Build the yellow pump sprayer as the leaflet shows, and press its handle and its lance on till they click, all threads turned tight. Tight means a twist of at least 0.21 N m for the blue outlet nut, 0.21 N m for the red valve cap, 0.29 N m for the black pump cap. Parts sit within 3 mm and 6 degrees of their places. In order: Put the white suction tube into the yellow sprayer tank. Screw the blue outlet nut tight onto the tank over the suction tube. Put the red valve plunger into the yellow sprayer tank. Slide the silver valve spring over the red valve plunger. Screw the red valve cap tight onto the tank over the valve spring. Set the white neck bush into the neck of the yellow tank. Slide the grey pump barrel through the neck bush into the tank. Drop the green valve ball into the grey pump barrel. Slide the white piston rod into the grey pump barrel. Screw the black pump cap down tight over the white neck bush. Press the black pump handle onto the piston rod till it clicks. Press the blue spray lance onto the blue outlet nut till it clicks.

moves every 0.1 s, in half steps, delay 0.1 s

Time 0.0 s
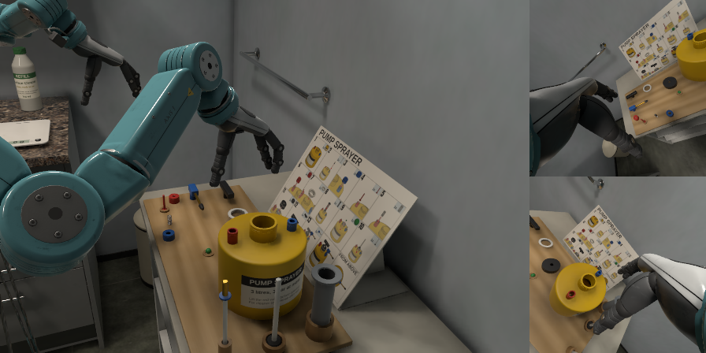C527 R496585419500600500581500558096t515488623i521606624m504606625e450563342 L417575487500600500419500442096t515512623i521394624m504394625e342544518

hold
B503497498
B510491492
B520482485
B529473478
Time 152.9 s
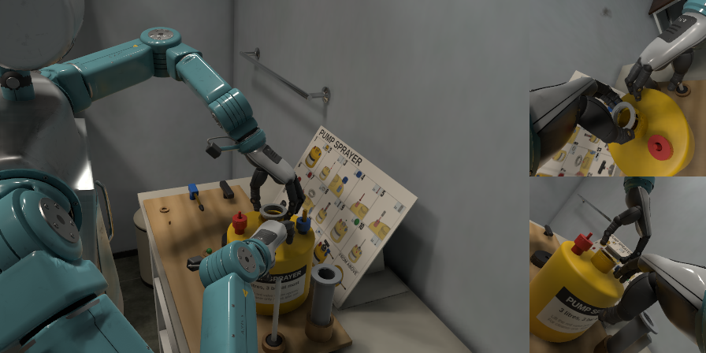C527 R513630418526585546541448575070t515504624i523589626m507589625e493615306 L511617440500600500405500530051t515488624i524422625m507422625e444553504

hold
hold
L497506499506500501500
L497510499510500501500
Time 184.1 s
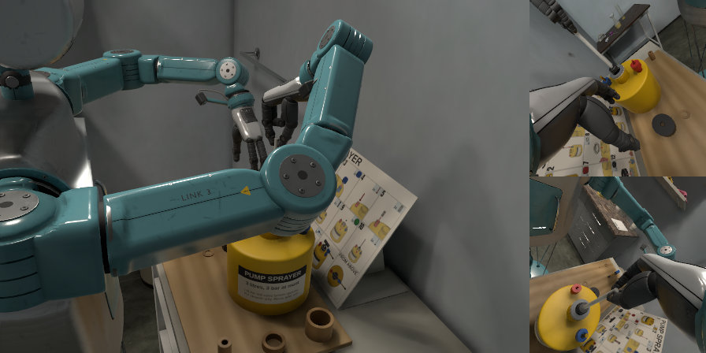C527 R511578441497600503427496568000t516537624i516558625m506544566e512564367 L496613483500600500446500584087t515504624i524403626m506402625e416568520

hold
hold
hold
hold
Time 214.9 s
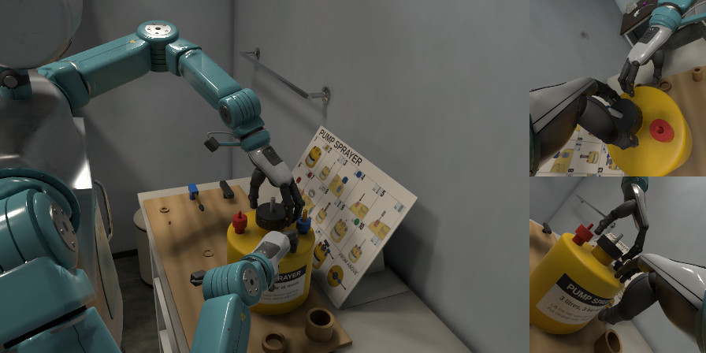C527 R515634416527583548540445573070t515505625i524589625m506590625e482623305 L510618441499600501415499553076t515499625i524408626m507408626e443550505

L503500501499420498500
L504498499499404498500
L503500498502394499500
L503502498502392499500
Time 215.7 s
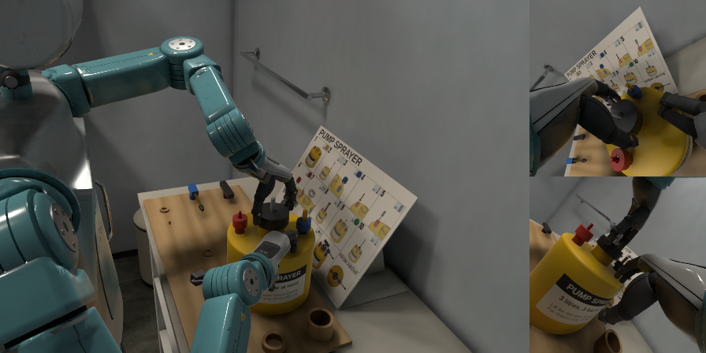C527 R515634416527583548541445573070t515505625i524589625m506589625e482623305 L511618441500600499437499422076t515499625i524408626m507408626e460554487

L500502500501392502500e536484413
Rm500488499 L502502499501394502500m500501500e528494423
L502500499500422500500t500494500i500504500m500504500
L503500501500462500500t500490500
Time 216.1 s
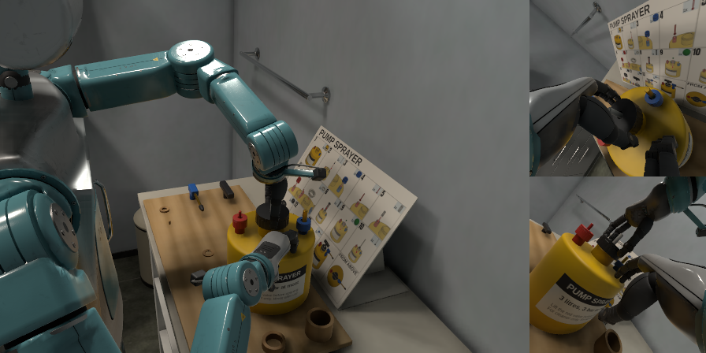C527 R515634416527583548541445573070t515505625i524589625m507590625e482623305 L511618440500600499514499401075t515498625i524409626m507409626e468554468

L501500502i500504500m500505500
Lt500497500i500504500m500505500
L500502500501504502500t500503500i500505500m500501500
L501502502500506500500t500496500i500502500m500502499
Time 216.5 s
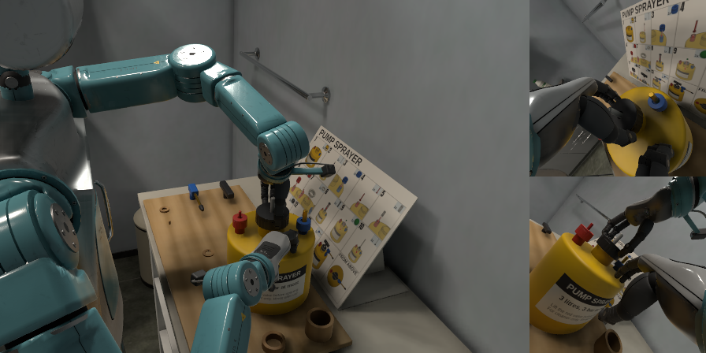C527 R515634416527583548541445573070t515505625i524589625m507590625e482623305 L511618440500600500519500402066t516493625i524412625m507412626e469555467

L502500499500536500500t500486499i500505500m500505499e491466508
L502500499500576500500t500478498i499509500m500509498
L501500502500600500500t500481498i499510500m500510499
L501502502498608501500t501480498i499512500m500512499
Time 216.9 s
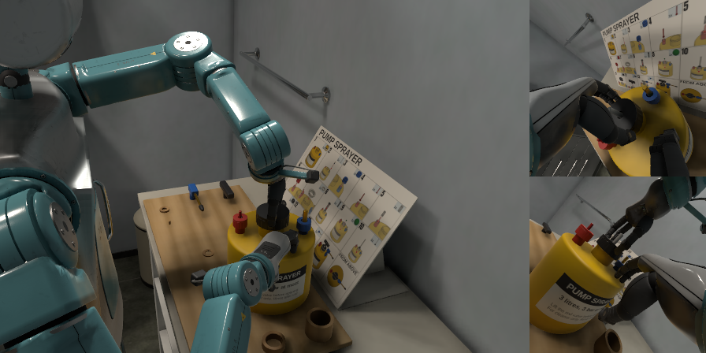C527 R515634416527583548541445573070t515505625i524589625m507590625e482623305 L511618440500600500481500402063t516491624i524413625m506413625e467549470

Rm499487500 L501500502500608500500
L500500500500606500500e451486581
L500502500498606501500m500511498
L500502500498608501500e440498579
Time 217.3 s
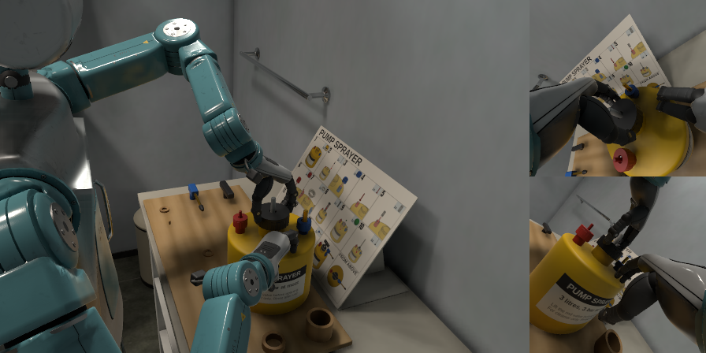C527 R515634416527583548540445573070t515505625i524589625m506590625e482623305 L511618441500600500411500454063t516491624i523413626m506413626e455546490

L500502500498606501500
L500502500498604501500
L500502500498592501500e461500535
L500502500498578501500
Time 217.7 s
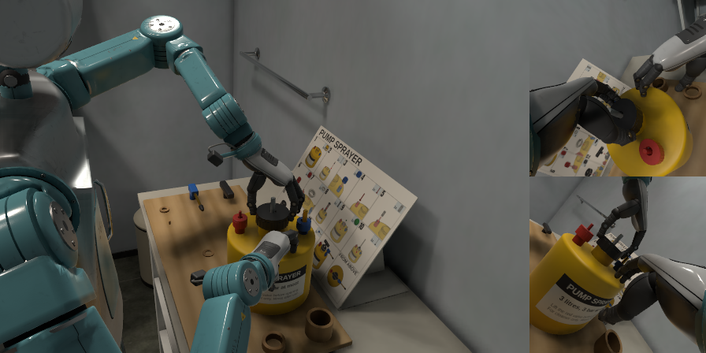C527 R515634416527583548540445573069t515505625i524589625m506589625e482623305 L511618441500600500404500528063t516491624i523413626m506413625e444546502

L500502500500568500500
L503502501500564500500
L503502501500564500500e502552513
Rm500488500 L503502501500566500500e508580512
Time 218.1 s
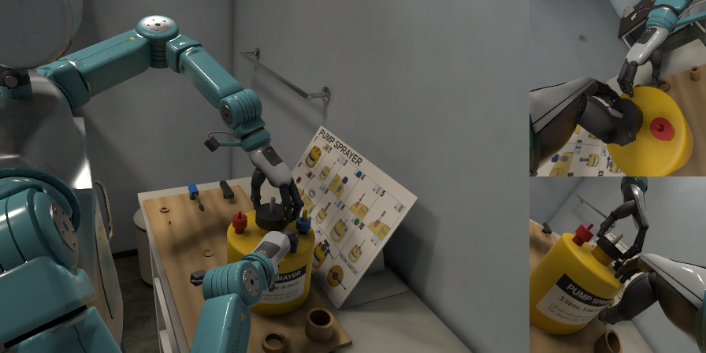C527 R515634416527583548540445573070t515505625i524589625m506589625e482623305 L511618441500600500424500565063t516491625i523414626m506414625e443547504

L503502501501570502500e512582504
L503502501500580500500
L503502501500592500500
L503502501500602500500e558530442
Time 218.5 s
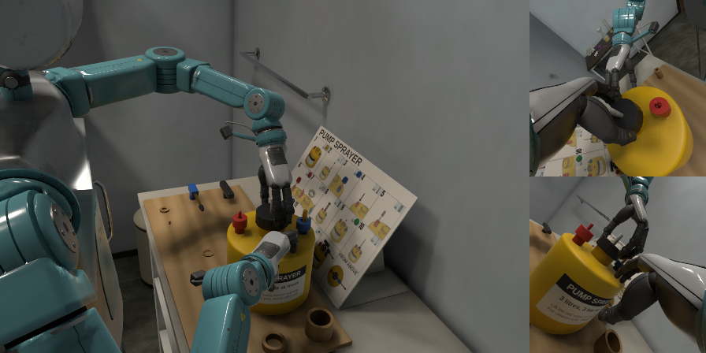C527 R515634416527583548540445573070t515505625i524589625m506589625e482623305 L511619441500600500470500595063t516491625i523414626m506414625e446563504

L502502499500606500500
Rm500488499 L502502499502608499500
L502500499502606499500t499482498i500509499m500509499
L502500499503574501500t500493500i500504500m500504500e545492427
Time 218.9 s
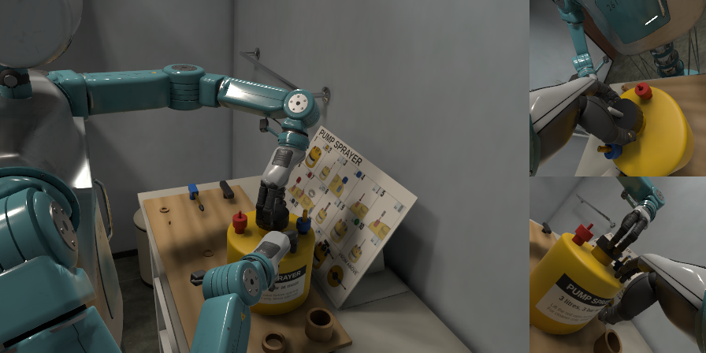C527 R515634416527583548540445573070t515505625i524589625m507589625e482623305 L511619441500600499554501584063t516492624i524414626m506414625e462569484

L502500499503532501500t500501500i500499500m500499500
Li500498500m500498500
Lt500501500i500498500m500497500
Lt500501500i500497500m500497500
